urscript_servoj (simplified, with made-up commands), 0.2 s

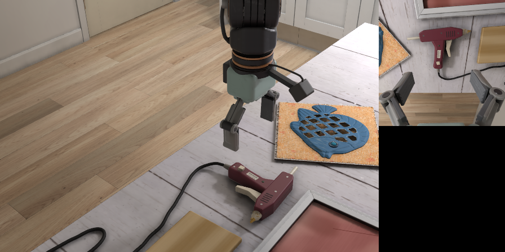R joints -36 18 72 0 -89 -56, 358 265 889, 0 0 -100, 100 3 0, 96. Torso joints 527. Camera 931 679 1400, -59 -57 -57, -67 74 -4
servoj([-0.6367, 0.3072, 1.2512, 0.0000, -1.5588, -0.9690])
rq_move(1)
set_torso([0.527])

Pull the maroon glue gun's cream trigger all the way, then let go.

halt
